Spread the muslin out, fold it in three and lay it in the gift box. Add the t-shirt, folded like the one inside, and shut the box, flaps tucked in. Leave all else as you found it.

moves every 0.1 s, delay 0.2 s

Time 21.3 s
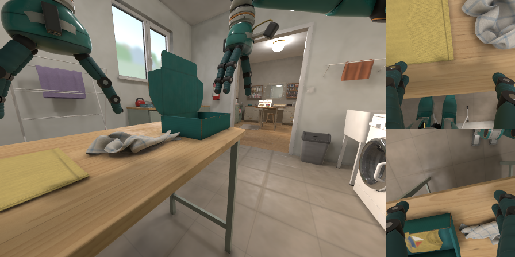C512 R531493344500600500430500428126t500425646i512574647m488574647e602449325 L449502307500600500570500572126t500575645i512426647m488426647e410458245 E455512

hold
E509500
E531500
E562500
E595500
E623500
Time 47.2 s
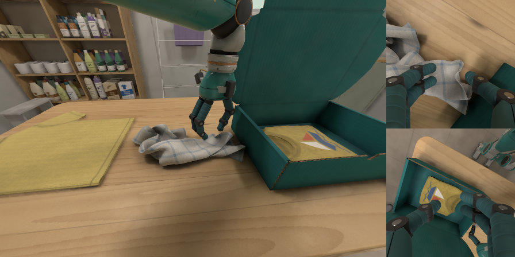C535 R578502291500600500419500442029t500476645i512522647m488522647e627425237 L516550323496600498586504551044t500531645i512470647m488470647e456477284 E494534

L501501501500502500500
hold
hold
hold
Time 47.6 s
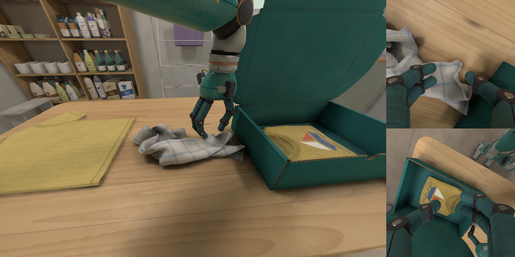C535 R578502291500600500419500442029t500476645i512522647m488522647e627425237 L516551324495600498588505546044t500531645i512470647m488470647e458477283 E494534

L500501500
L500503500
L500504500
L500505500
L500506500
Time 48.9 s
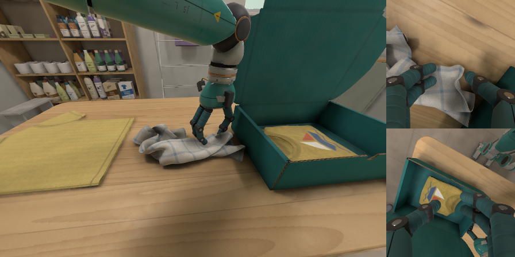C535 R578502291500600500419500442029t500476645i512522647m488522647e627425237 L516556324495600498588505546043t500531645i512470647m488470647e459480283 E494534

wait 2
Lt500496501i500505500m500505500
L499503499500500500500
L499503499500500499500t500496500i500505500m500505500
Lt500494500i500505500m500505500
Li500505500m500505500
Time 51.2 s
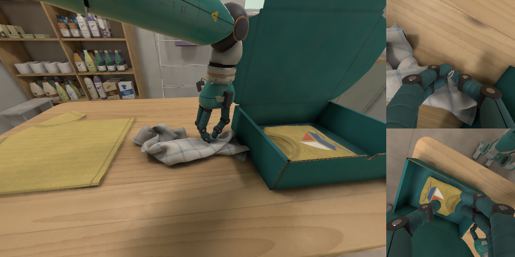C535 R578502291500600500419500442029t500476645i512522647m488522647e627425237 L516556324497600498589504546002t500508647i512493648m488486646e458480283 E494534

Lt500470479i500526485m500525489
Lt500467476i500528483m500526487
Lt500467477
Li500528484
hold
Lm500524488
hold
hold
Lt500469478
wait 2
L500499500501500499500
L499495500501499499500
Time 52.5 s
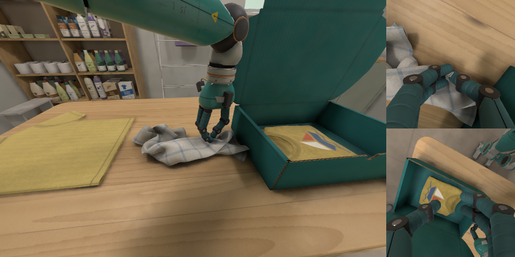C535 R578502291500600500419500442029t500476645i512522647m488522647e627425237 L516556324497600498589504546000t500505645i512495647m488489646e458480283 E494534

L499490500501498498500
L498487500501497498500m500517491
L497486500501496499500t500472480
L498485500500494500500
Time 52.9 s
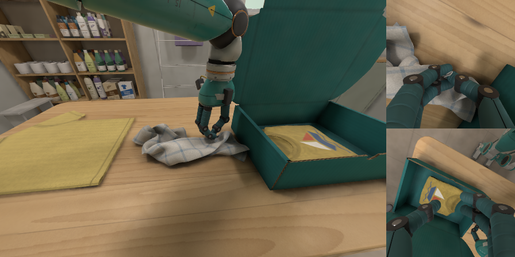C535 R578502291500600500419500442029t500476645i512522647m488522647e627425237 L516553324499600500588501548000t500503644i512494647m488499642e456479284 E494534

L498485500500493500500
L496486501500491500500t500475482m500513493
L494487502500490500500
L494487502499490500500
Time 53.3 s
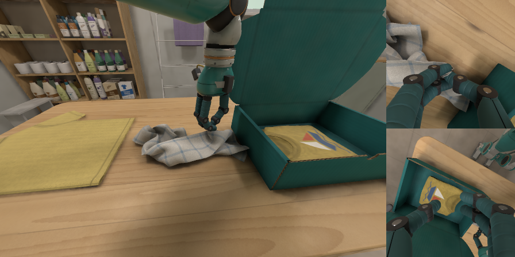C535 R578502291500600500419500442029t500476645i512522647m488522647e627425237 L515547324500600501584500554000t500500643i512493648m488499642e452475284 E494534

L493488502499489500500i500530482
L493490502500489500500
L493490502500489500500
L493491502500489500500
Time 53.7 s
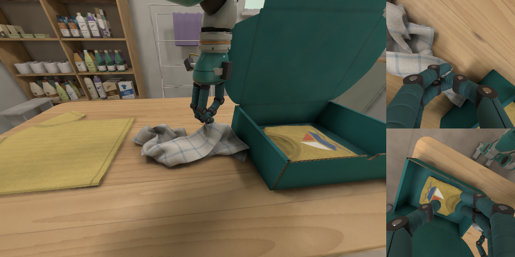C535 R578502291500600500419500442029t500476645i512522647m488522647e627425237 L512541325500600500574500567000t500499642i512492649m488499642e450472285 E494534

L493491502500489500500
L493492502500489500500
L493492502500489500500
L492492502499489500500
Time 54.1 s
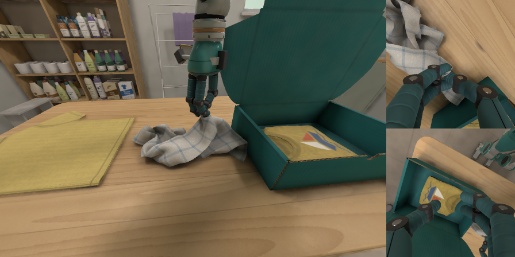C535 R578502291500600500419500442029t500476645i512522647m488522647e627425237 L509537326500600501562500578000t500499642i512492649m488498642e447469285 E494534

L492492502500488500500
L491492502500488500500
L491492502500489500500
L491493502500489500500
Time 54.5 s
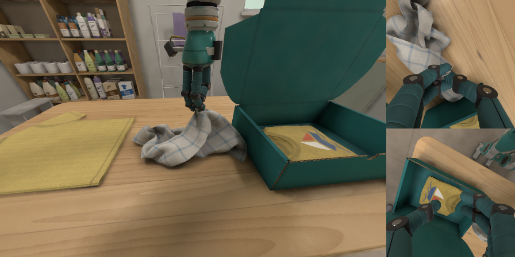C535 R578502291500600500419500442029t500476645i512522647m488522647e627425237 L506534326500600500548500588000t500499642i512493649m488498642e444467285 E494534

L491494502500489500500
L491494502500489500500
L490494502500489500500
L490494501500489500500
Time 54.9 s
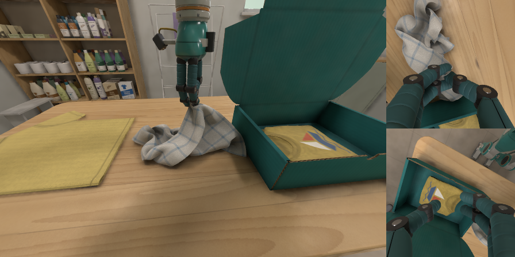C535 R578502291500600500419500442029t500476645i512522647m488522647e627425237 L502530327500600500532500595000t500499642i512493649m488498642e440466285 E494534

L490495501500489500500
L490496502500489500500
L492497501499492500500
L495498501499495500500
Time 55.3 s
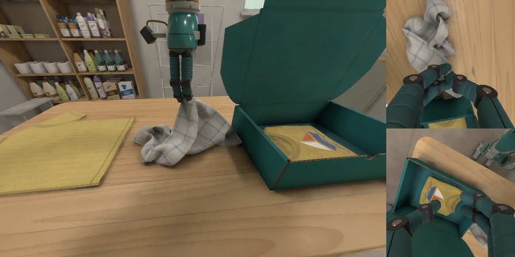C535 R578502291500600500419500442029t500476645i512522647m488522647e627425237 L497528328500600501516499599000t500499642i512493649m488499642e437464285 E494534

hold
hold
hold
R496501501500497500500t500493500i500508500m500508500 L498501499501499500500
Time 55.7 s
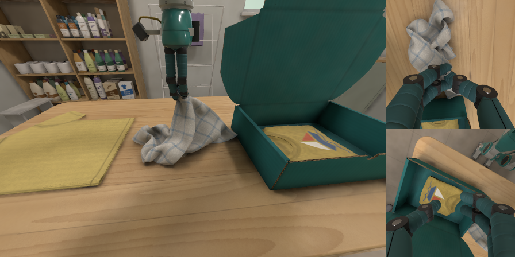C535 R578502291500600500419500442029t500476645i512522647m488522647e627425237 L495527328500600500508500600000t500499642i512493649m488499642e435463284 E494534

R491502503500493500500 L496501499
R486503505500490500500t500494500 L494501498500499500500
R483505506500488500500 L493501498499498500500
R482506506500487500500 L492501498
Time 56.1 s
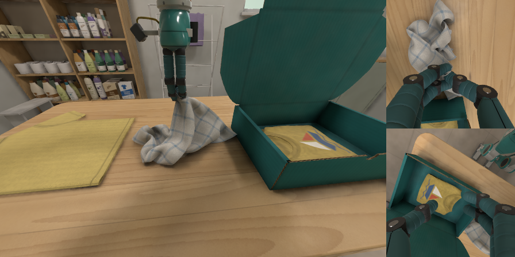C535 R575502292500600500423500436041t500471645i512529647m488529647e625423239 L494527328500600501507499600000t500499642i512493649m488499642e434463284 E494534

R482506506500487500500 L492500498500498500500
R482506507500487500500 L492500498
R481506507500487500500e486498516 L492501498500498500500
R481507507500487500500e488502517 L492502498500498500500
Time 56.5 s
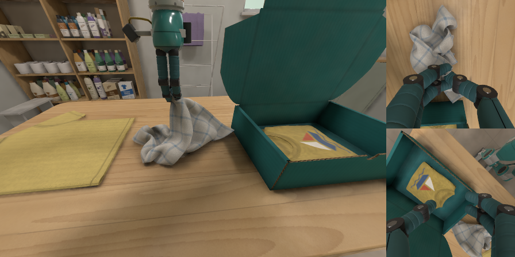C535 R569505294500600500435500424044t500469645i512530647m488530647e617419245 L491527327500600500504500600000t500499642i512493649m488499642e431463284 E494534

R481508508500488501500e490504518 L492501498500498500500
R481508508500488501500e490506518 L492501498500498500500
R481508508501488500500e490507517 L492500498500498500500e496501500
R481509508500488500500e488506517 L492502497
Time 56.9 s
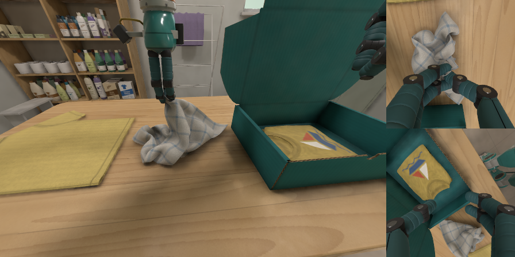C535 R559508298500600499452499412044t500469645i512530647m488530647e611419252 L487527326500600500501500600000t500499642i512493649m488499642e427463283 E494534

R481508509500489500500e488506516 L492499498500498499500
R482511508500490500500e492515519 L492503497
R482510509500490500500e500527521 L493501498500498500500
R484509508500491500500e506538521 L493500499
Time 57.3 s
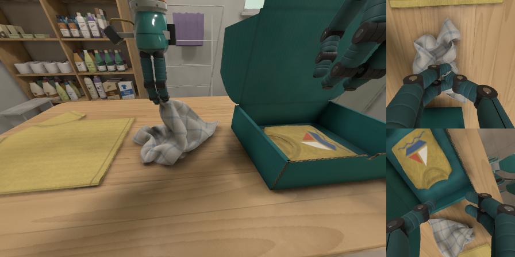C535 R551512302500600499468500405044t500469645i512530647m488530647e606422260 L484528325500600500499500600000t500499642i512493649m488499642e423464282 E494534

R490508506501494501500e507534515 L494502498500498500500
R496503503e505517505 L496500499
L498501499
hold
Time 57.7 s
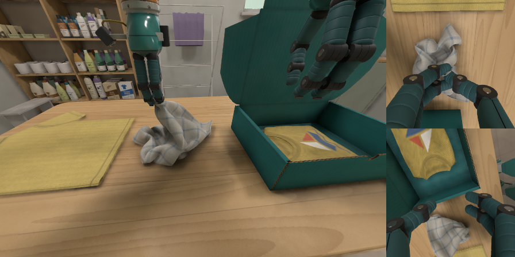C535 R545516304500600500479500402044t500469645i512530647m488530647e607435268 L481529324500600501496499600000t500499642i512493649m488499642e420464281 E494534

hold
hold
hold
R500500500
hold
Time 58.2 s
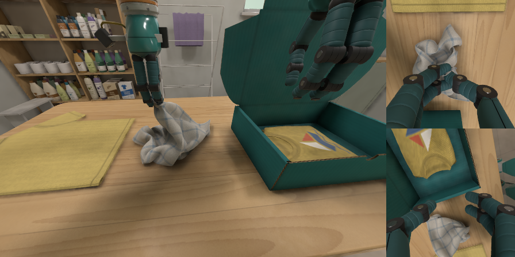C535 R545516304499600500479500402044t500469645i512530647m488530647e607437268 L481529324500600500496500600000t500499642i512493649m488499642e420464281 E494534

R502499501
R504498502
R507496503501501499500
R510495504502502499500e503493495
R512493505502503499500e504490492
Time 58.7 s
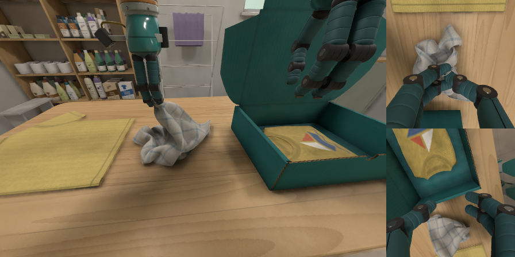C535 R546516305500600501479500402044t500469645i512530647m488530647e608437268 L481529324500600500496500600000t500499642i512493649m488499642e420464281 E494534

R514492506503504499500e505491491
R517489507504504499500e506490489
R520491506503504499500e508491488
R521489507503505499500e509490486
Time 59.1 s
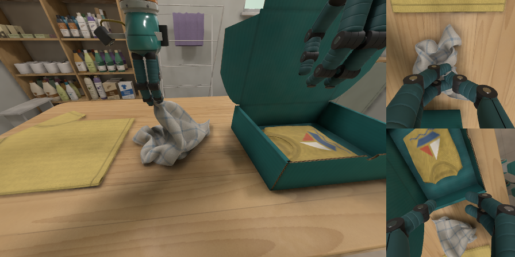C535 R552512308501600505474505403044t500469645i512530647m488530647e610433264 L481528324500600501496499600000t500499642i512493649m488499642e420464281 E494534

R523486507504505500500e511490483
R525487506504506500500e512491482
R526486506504507501500e512493482
R527485505504507502500e513495481
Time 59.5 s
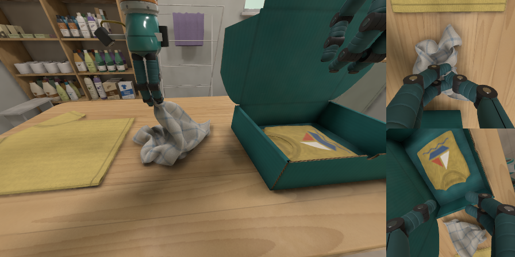C535 R562507311502599510467510406044t500469645i512530647m488530647e614429258 L481529324500600500496500600000t500499642i512493649m488499642e420464281 E494534

R528486504504507502500e514495479
R527487503504507503500e515496479
R527488502505507505500e516499478
R526490501504507506500e517503476 Le501499499
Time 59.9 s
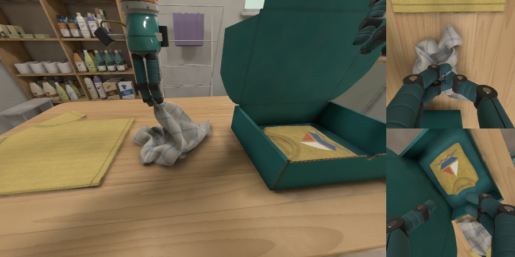C535 R573501313501599516457515411044t500469645i512530647m488530647e620426250 L481529324500600500496500600000t500499642i512493649m488499642e420464281 E494534

R525491500504507506500e516506476
R522495500503507507500e517510479
R518496500503506509500e518514479
R515498499503505510500e517516481
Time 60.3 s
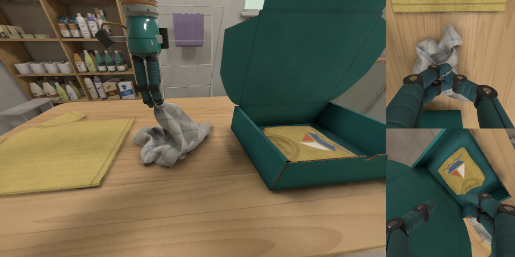C535 R584497314494597522447515417044t500469645i512530647m488530647e627427240 L481529324500600500496500600000t500499642i512493649m488499642e420464281 E494534

R512502499503505511500e515520485
R508505499502504511500e515523488
R506508498500504510500e514524492
R505510498498505508500e513524496
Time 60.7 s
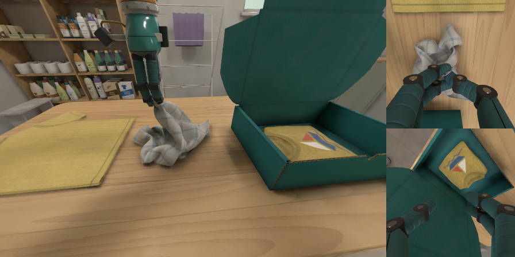C535 R590496314480594528438510422044t500469645i512530647m488530647e635435232 L481529324500600500496500600000t500499642i512493649m488499642e420464281 E494534

R502512498497504506500e511526501
R497513498496503505500e509529506
R491514499495501506500e507528509
R486516499495500505500e504526513
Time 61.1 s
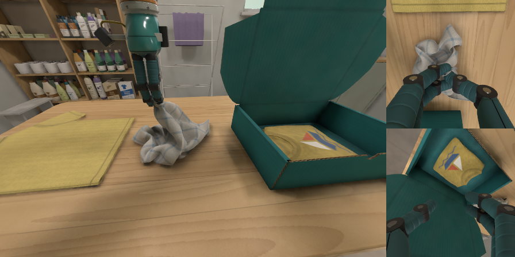C535 R591500313472592527433501426044t500469645i512530647m488530647e640446230 L481529324500600500496500600000t500499642i512493649m488499642e420464281 E494534

R481515501495498504500e501526517 Le501500500
R476514501495497504500e498525521
R472513502495496503500e496522523
R470512501495494502500e493519526
